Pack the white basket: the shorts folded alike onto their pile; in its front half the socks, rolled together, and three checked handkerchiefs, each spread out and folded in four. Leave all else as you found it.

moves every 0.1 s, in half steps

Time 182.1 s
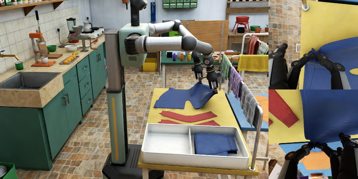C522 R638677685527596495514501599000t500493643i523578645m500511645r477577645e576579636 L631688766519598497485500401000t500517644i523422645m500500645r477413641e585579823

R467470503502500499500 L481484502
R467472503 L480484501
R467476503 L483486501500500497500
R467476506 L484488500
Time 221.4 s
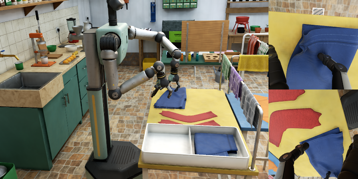C522 R550684682524597499420520556106t500479644i523603628m500602629r477604628e458672674 L574706763495600501599505486107t500522644i523397629m500397628r477397629e550604823

R478464456505532491500e482500478
R475466453505532491500e481500482
R477468455507530489500e480500488
R477470455507530489500
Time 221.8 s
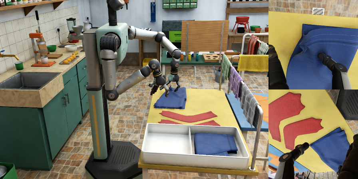C522 R545677672531595497437522575106t500479644i523603628m500602629r477604628e453672670 L574706763495600501599505485107t500522644i523397629m500397628r477397629e550604823

R478470456507532492500
R480470459507532492500
R482472461508530491500
R482472461511530491500
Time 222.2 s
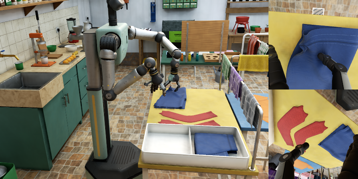C522 R541670662536593496459520589106t500479644i523603628m500603629r477604628e450671668 L574706763495600501599505486107t500522644i523397629m500397628r477397629e550604823

R482472461512530490500
R484472461512530490500
R486474463511528491500
R490482475508520494500e499498486
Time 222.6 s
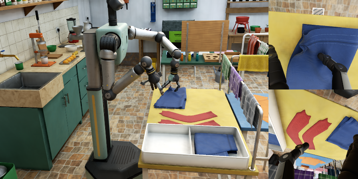C522 R539665655541591496478514596106t500479644i523603628m500603629r477604628e449672671 L574706763495600501599505486107t500522644i523397629m500397628r477397629e550604823

R494492489e498498481
hold
hold
hold
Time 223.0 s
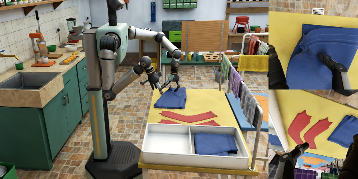C522 R538664654542591496482513597106t500479644i523603628m500603629r477604628e449671669 L574706763495600501599505486107t500522644i523397629m500397628r477397629e550604823

L500500500
L499502498
L497504500
L498504501
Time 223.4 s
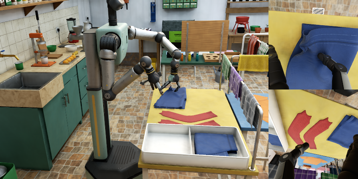C522 R538664654542591496482513597106t500479644i523603628m500603629r477604628e449671669 L574707763495600501599505485107t500521644i523397629m500397628r477397629e551605822

L498504501
L497504500
L497506500
L498498501
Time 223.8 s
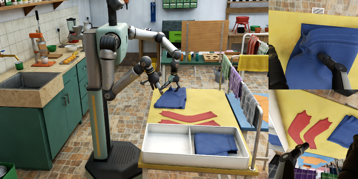C522 R538664654542591496481513597106t500479644i523603628m500603629r477604628e449671669 L574707763495600501599505486106t500521644i523397629m500397628r477397629e550605822

hold
hold
hold
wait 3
L498500507
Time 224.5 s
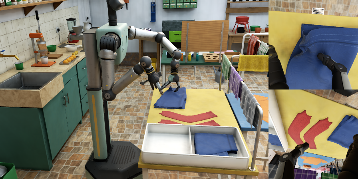C522 R538664654542591496481513597106t500479644i523603628m500603629r477604628e449671669 L574707763495600501599505485106t500521644i523397629m500397628r477397629e550605823

L499500511
L500500513
L499500511
L499500511
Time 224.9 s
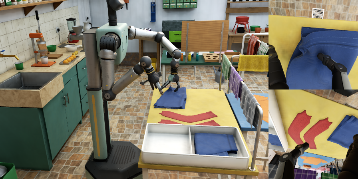C522 R538664654542591496481513597106t500479644i523603628m500603629r477604628e449671669 L574707765495600501599505485106t500521644i523397629m500397628r477397629e550605824

L500502513
L500500513
L500500513
L500500513
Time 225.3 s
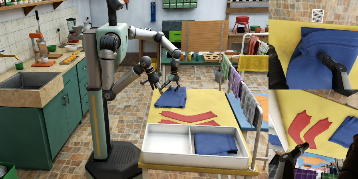C522 R538664654542591496481513597106t500479644i523603628m500603629r477604628e449671669 L575707768495600501599505485106t500521644i523397629m500397628r477397629e549604826

L500500513
L500500513
L500500513
L500500513
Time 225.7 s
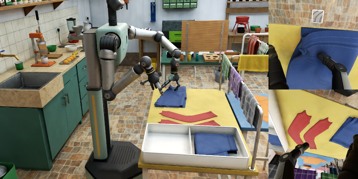C522 R538664654542591496481513597106t500479644i523603628m500603629r477604628e449671669 L575707770495600501599505485106t500521644i523397629m500397628r477397629e548604828

L500500510
hold
hold
hold
L498500504
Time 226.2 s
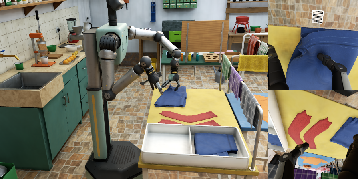C522 R538664654542591496481513597106t500479644i523603628m500603629r477604628e449671669 L575707771495600501599505485106t500521644i523397629m500397628r477397629e548604829

L499500508
L499500511
L500500513
L500500513
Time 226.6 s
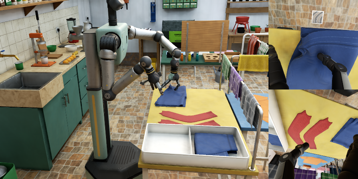C522 R538664654542591496481513597106t500479644i523603628m500603629r477604628e449671669 L575707774495600501599505485106t500521644i523397629m500397628r477397629e547604830

L500500513
L500500513
L500500513
L500500513
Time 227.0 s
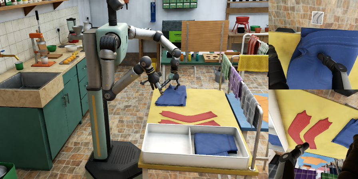C522 R538664654542591496481513597106t500479644i523603628m500603629r477604628e449671669 L576707776495600501599505485106t500521644i523397629m500397628r477397629e547603832

L500500513
L500500510
L499500506
hold
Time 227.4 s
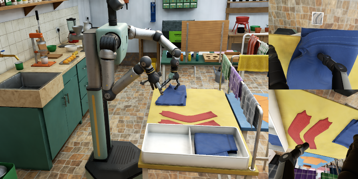C522 R538664654542591496481513597106t500479644i523603628m500603629r477604628e449671669 L576707778495600501599505485106t500521644i523397629m500397628r477397629e546603834

hold
L498482501499502498500
L498466501497502497500
L498458501499502496500
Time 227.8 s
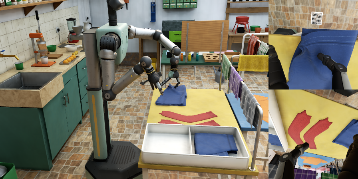C522 R538664654542591496481513597106t500479644i523603628m500603629r477604628e449671669 L576703778497600500599503484107t500521644i523397629m500397628r477397629e545601836

L498456501499504496500
L498456501499504496500
L498458501499504496500e499470511
L497476500e501478504
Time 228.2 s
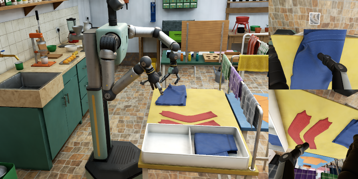C522 R538664654542591496481513597106t500479644i523603628m500603629r477604628e449671669 L576695779500600500598500482107t500521644i523397629m500397628r477397629e545596839

L499490498
hold
hold
hold
Lt500508503i500503503m500504504r500503502
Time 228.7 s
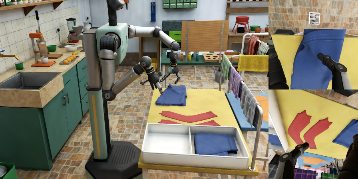C522 R538664654542591496481513597106t500479644i523603628m500603629r477604628e449671669 L576694779500600500598500481107t500521644i523397629m500397628r477397629e545595839

Lt500525506i500511508m500513510r500512509
Lt500540504i500522515m500523516r500518513
Lt500544499i500521513m500525515r500522512
Li500513507r500515507
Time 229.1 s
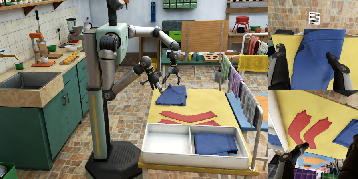C522 R538664654542591496481513597106t500479644i523603628m500603629r477604628e449671669 L576694779500600500598500481120t500554650i523419645m500416642r477417644e545595839

Lt500522495m500510505
Li500498498r500503500
Li500496497
L498498501499502498500t500501499i500501498m500503500r500502500
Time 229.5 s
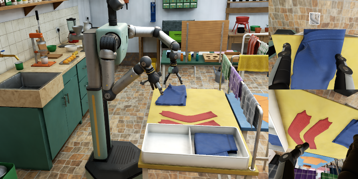C522 R538664654542591496481513597106t500479644i523603628m500603629r477604628e449671669 L576694779500600500598500481126t500575646i523427649m500426647r477426647e545595839

L504494512495512497500t500495499i500504498m500506500r500505500
L509490524489522493500t500492500i500508498m500508500r500508500
L513488528487528493500t500490500i500508498m500509500r500510500
L513490528487530493500t500490500i500508499m500510500r500510500
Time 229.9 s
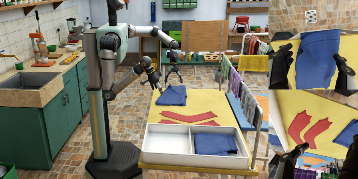C522 R538664654542591496481513597106t500479644i523603628m500603629r477604628e449671669 L578692783503600493594495468115t500567646i523435647m500434647r477435647e540594846

L513492526485530491500t500492499i500509499m500511499r500510499
L512494524484530493500t500493499i500510499m500511499r500511499
L510494525487530493500t500494500i500511500m500511500r500511500
L510492525487530493500t500494500i500511500m500510500r500511500
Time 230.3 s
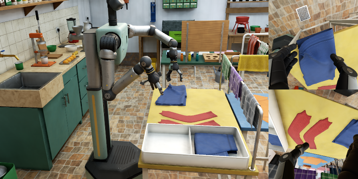C522 R538664654542591496481513597106t500479644i523603628m500603629r477604628e449671669 L582691788506598481584485448093t500559645i523447646m500448646r477448646e533593855

L510494522487528493500t500493499i500511500m500511500r500511500
L510494522487528493500t500492499i500511500m500512500r500511500
L509496521487530493500t500491500i500505500m500505500r500505500
L509496521487530493500t500491500i500505500m500505500r500505500
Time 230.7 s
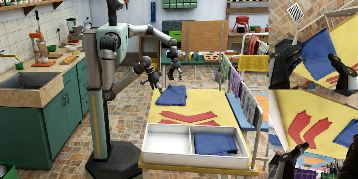C522 R538664654542591496481513597106t500479644i523603628m500603629r477604628e449671669 L584690793505595470569474433074t500551645i523459647m500460646r477459646e528593860

L509496518487528493500t500490500i500504500
L509496518485528491500t500501500i500501500m500501500r500501500
L507498518485528491500t500493500i500506500m500506500r500506500
L505498516487530493500t500499500i500501500m500501500r500501500
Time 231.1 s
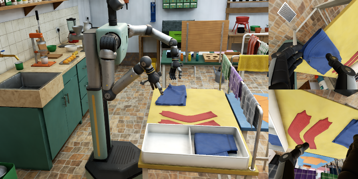C522 R538664654542591496481513597106t500479644i523603628m500603629r477604628e449671669 L587690797503591458552463423066t500545645i523462647m500462646r477462646e525593862

L505498516487530493500t500495500
L507498515487528493500t500496500i500501500m500501500r500501500
L506498513487528493500t500487498i500506499m500505499r500505499
L504498512487530493500t500498500i500499500m500499500r500499500
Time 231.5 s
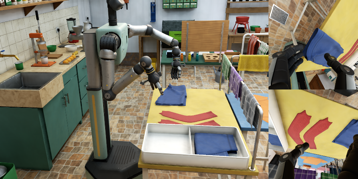C522 R538664654542591495481513597106t500479644i523603628m500603629r477604628e449671669 L588690800498587450534454418060t500541645i523463647m500464646r477464646e526594861

L504498512487528493500i500498500e519496485
L504500512485526491500
L504508512480522491500
L502522512474516490500t500501500
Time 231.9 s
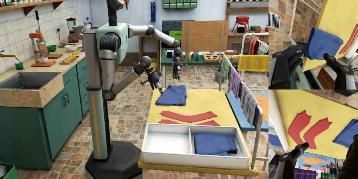C522 R538664654542591496481513597106t500479644i523603628m500603629r477604628e449672669 L589691803491579439511440420059t500539645i523463646m500463646r477463646e529594859

L503536513471512490500
L503544513471512493500
L502548509473512491500
L501548507471512490500
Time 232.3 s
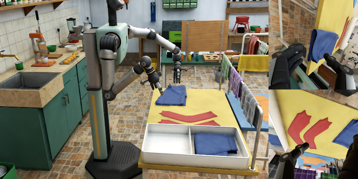C522 R538664654542591495481513597106t500479644i523603628m500603629r477604628e449672669 L591700806490565424500424435059t500539645i523463646m500463646r477463646e532604853

L498542504473510491500
L497532493479508493500e512552460
L492526471486504496500e501538476
L491518453492500499500e497526487
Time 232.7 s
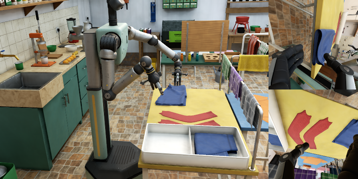C522 R538664654542591495481513597106t500479644i523603628m500603629r477604628e449671669 L590708804487552415492414449059t500539645i523463646m500463646r477463646e535615845

L491510463e499514493
Le500504497
L499498498500500500500
hold
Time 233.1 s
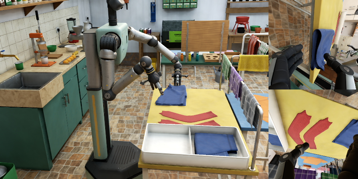C522 R538664654542591496481513597106t500479644i523603628m500603629r477604628e449671669 L589709799487550414492413451059t500539645i523463646m500463646r477463646e534616845

hold
hold
L497496493
L496498488
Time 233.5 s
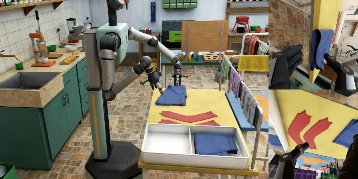C522 R538664654542591495481513597106t500479644i523603628m500603629r477604628e449671669 L589709799487550414492413451059t500539645i523463646m500463646r477463646e534616845

L496500488
L496500488
L496498488
L496498488
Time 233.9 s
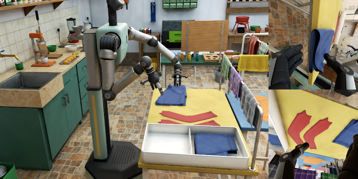C522 R538664654542591495481513597106t500479644i523603628m500603629r477604628e449671669 L589710796487550414493413451059t500539645i523463646m500463646r477463646e534616845

L496498488
L497498487
L497498487
L496500488
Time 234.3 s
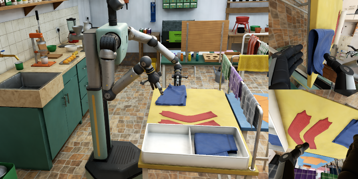C522 R538664654542591495481513597106t500479644i523603628m500603629r477604628e449671669 L589710794487550414492413451059t500539645i523463646m500463646r477463646e534616845

L496500488
L497498490
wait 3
Lt500497500i500503500m500503500r500503500
Lt500495500i500505500m500505500r500505500
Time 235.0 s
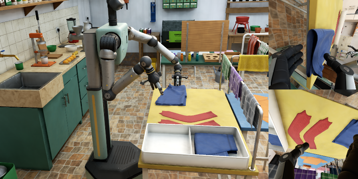C522 R538664654542591495481513597106t500479644i523603628m500603629r477604628e449671669 L588710792487550414492413451059t500539645i523463646m500463646r477463646e534616845

hold
Lt500495500i500505500m500505500r500505500
Lt500495500i500505500m500505500r500505500
Lt500495500i500505500m500505500r500505500
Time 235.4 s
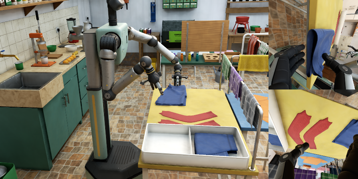C522 R538664654542591495481513597106t500479644i523603628m500603629r477604628e449671669 L588710792487550414492413451048t500534645i523469646m500469646r477469646e534616845

Lt500495500i500505500m500505500r500505500
Lt500495500i500505500m500505500r500505500
Lt500495500i500505500m500505500r500505500
Lt500495500i500505500m500505500r500505500
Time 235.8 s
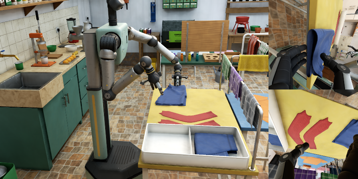C522 R538664654542591495481513597106t500479644i523603628m500603629r477604628e449671669 L588710792487550414492413451037t500529645i523474646m500474646r477474646e534616845

Lt500495500i500505500m500505500r500505500
Lt500495500i500505500m500505500r500505500
Lt500495500i500505500m500505500r500504500
Lt500495500i500505500m500505500r500504500
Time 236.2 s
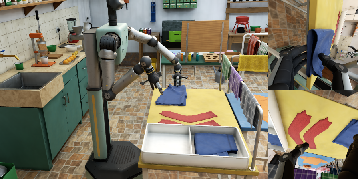C522 R538664654542591495481513597106t500479644i523603628m500603629r477604628e449671669 L588710792487550414492413451026t500523645i523480646m500480646r477480646e534616845

Lt500495500i500505500m500505500r500504500
Lt500495500i500505500m500505500r500504500
Lt500495500i500505500m500505500r500504500
Lt500495500i500505500m500505500r500504500
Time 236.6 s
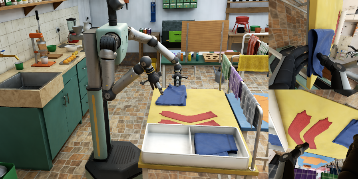C522 R538664654542591495481513597106t500479644i523603628m500603629r477604628e449671669 L588710792487550414492413451015t500518645i523486647m500486647r477484646e534616845

Lt500495500i500505500m500505500r500505500
Lt500495500i500505500m500505500r500505500
Lt500495500i500505500m500505500r500505500
Lt500494500i500505500m500505500r500505500
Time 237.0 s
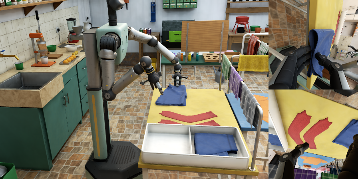C522 R538664654542591495481513597106t500479644i523603628m500603629r477604628e449671669 L588710792487550414492413451006t500514645i523491647m500490647r477489647e534616845

Lt500494500i500505500m500506500r500505500
Lt500493499i500505500m500507499r500505500
Lt500498499i500506500m500508499r500505500
Lm500504499r500505500
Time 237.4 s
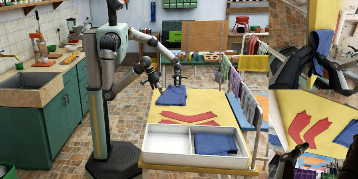C522 R538664654542591495481513597106t500479644i523603628m500603629r477604628e449671669 L588710792487550414492413451003t500513647i523496647m500492648r477494647e534616845

Lm500503498r500506499
Lt500483493i500506497m500510496r500505497
Lt500472485i500511493m500516492r500510494
Lt500463476i500517490m500522489r500515491
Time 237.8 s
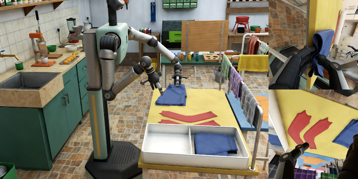C522 R538664654542591495481513597106t500479644i523603628m500603629r477604628e449671669 L588710792487550414492413451002t500511646i523502645m500492648r477500645e534616845

Li500513492
Lt500467478r500510494
Li500503498r500506497
Lt500472481r500503498
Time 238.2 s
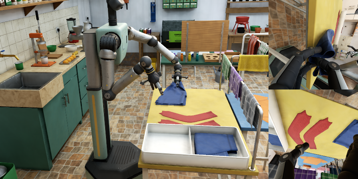C522 R538664654542591496481513597106t500479644i523603628m500603629r477604628e449671669 L589710792487550414492413451000t500502642i523513638m500485650r477509640e534616845

Lt500476483m500530486
Lt500478485
Lt500479485
hold
Lr500503499
hold
hold
Li500501500m500532485
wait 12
Li500488505r500488504
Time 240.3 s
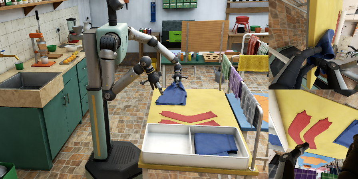C522 R538664654542591495481513597106t500479644i523603628m500603629r477604628e449671669 L588710792487550414492413451000t500499640i523513639m500484651r477510640e534616845

Li500489504
Li500489503r500488503
Li500488503r500487503
Li500487504r500486504
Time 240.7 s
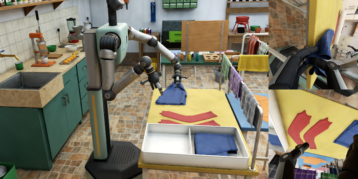C522 R538664654542591496481513597106t500479644i523603628m500603629r477604628e449671669 L588710792487550414492413451000t500496639i523503642m500483651r477499643e534616845

Li500486505r500486504
Li500486504
hold
hold
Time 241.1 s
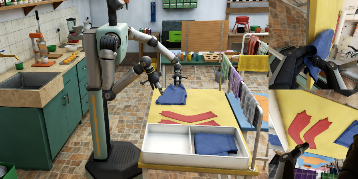C522 R538664654542591495481513597106t500479644i523603628m500603629r477604628e449671669 L588710792487550414492413451000t500494637i523488646m500482651r477487646e534616845

hold
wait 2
L497498497
L496498495
hold
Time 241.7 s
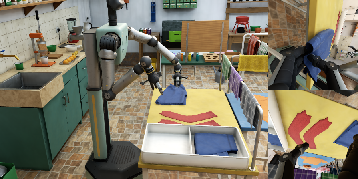C522 R538664654542591495481513597106t500479644i523603628m500603629r477604628e449671669 L588710792487550414492413451000t500493637i523486647m500482651r477486646e534616845

hold
hold
hold
L499490498503500500500
L499480498506500498500
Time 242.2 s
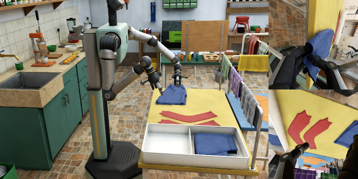C522 R538664654542591495481513597106t500479644i523603628m500603629r477604628e449671669 L589709792487551415492414449000t500492636i523485647m500481651r477486646e534616846

L497478500509500498500
L499478498509500498500
L499478496509500498500
L497480493512500498500
